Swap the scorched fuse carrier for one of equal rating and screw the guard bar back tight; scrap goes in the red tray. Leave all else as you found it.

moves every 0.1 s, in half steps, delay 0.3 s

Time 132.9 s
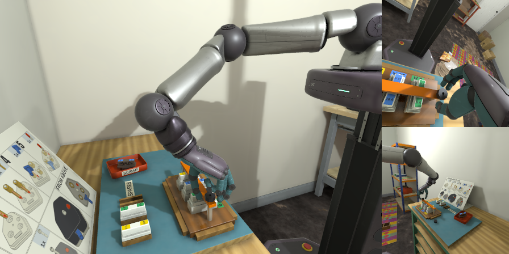C519 R508580355501600500600499501033t515523624i523571625m506571625r490540566l479539560e527493417

Rt500506499i500498499m500498499r500500499l500500499
Rt501510496i499496498m500497497r500500497l500500497
Rt501516495i499492498m500493497l501500497
Rr500500497
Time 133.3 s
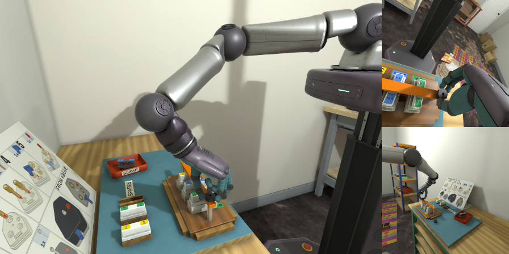C519 R508580355500600500600500503021t515529625i524565626m506564626r490540566l479539560e527493417

Ri499491498m500493498r500500497l501501497
Rt501515496m500493498r500500497
Rr500500497
Rr500500497l500500498
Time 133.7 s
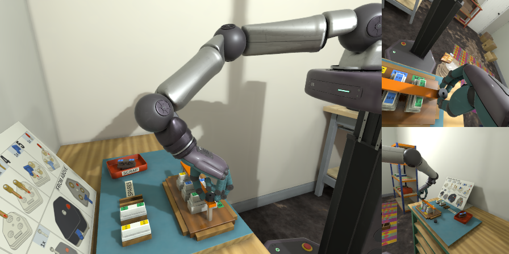C519 R508580355500600500600500503018t515531624i524565625m506563624r490540563l479539557e527493416

hold
R501498501r500501497l500500498
R501498501500506500500
R501498501500536500500
